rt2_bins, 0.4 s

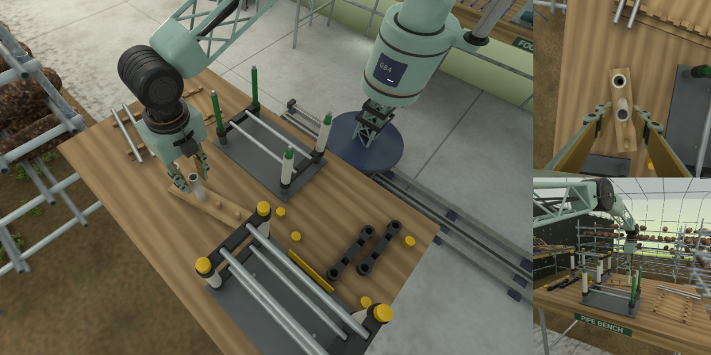R 1098 -110 129, 0 0 -100, -100 0 0, 48. Camera 1248 312 777, -39 -36 -85, -69 72 1

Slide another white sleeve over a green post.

0 128 128 128 128 128 128 254
